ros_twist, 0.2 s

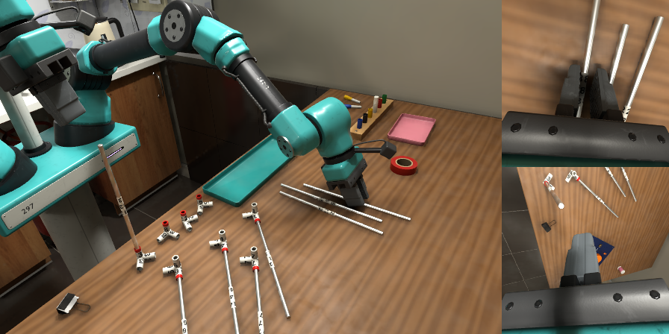R 565 -203 339, 35 8 -93, 93 8 36, 0. L 895 167 19, 44 -4 -90, -11 -99 -1, 16. Camera 1027 -472 533, -44 70 -55, 87 49 -8

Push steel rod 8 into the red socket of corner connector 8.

right_twist: {linear: {x: 0.000, y: 0.000, z: 0.000}, angular: {x: 0.00, y: 0.00, z: 0.00}}
right_gripper: {position: 0.000}
left_twist: {linear: {x: 0.000, y: 0.001, z: 0.000}, angular: {x: 0.00, y: 0.00, z: 0.00}}
left_gripper: {position: 0.000}
